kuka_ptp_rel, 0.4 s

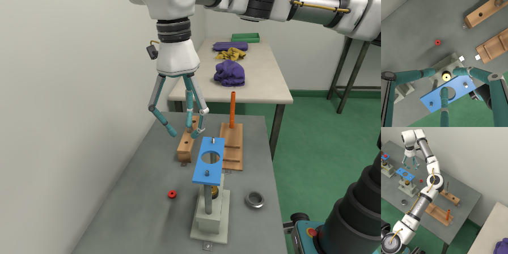R joints 105 5 -88 61 -81 98 32, 583 104 284, 0 0 -100, -91 -41 0, 40, tips 0 -28 199, 22 13 199, -22 13 199. Torso joints 333. Base. Camera 489 481 560, 17 -80 -57, -98 -16 -7

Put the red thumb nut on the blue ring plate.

PTP_REL {A1 -2.84, A2 -2.49, A3 -1.44, A4 -9.23, A5 -2.34, A6 -2.05, A7 -23.04}
GRIP(43.8)
SET_thumb({thumb_x 0.0, thumb_y -7.6, thumb_z 3.3})
SET_index({index_x 13.3, index_y 7.4, index_z 4.4})
SET_middle({middle_x -12.2, middle_y 6.7, middle_z 4.4})
